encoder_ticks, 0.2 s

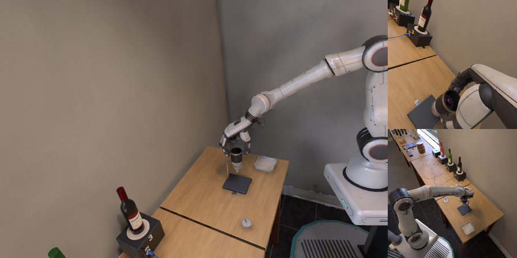R joints 18 4 118 16 27 -40, 606 -123 229, 0 0 -100, 100 -6 0, 65, tips 21 24 176, 33 110 177, 8 110 178, -14 57 94, -30 55 85. Torso joints 555. Base. Camera 616 761 880, 18 -86 -48, -98 -12 -16
2258,2096,3389,2231,2361,1589,65,21,24,176,33,110,177,8,110,178,-14,57,94,-30,55,85,555,0,0,2048

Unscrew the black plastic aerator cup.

2225,2085,3402,2043,2325,1877,64,21,24,176,33,110,177,8,109,177,-14,57,94,-30,56,84,555,0,0,2048
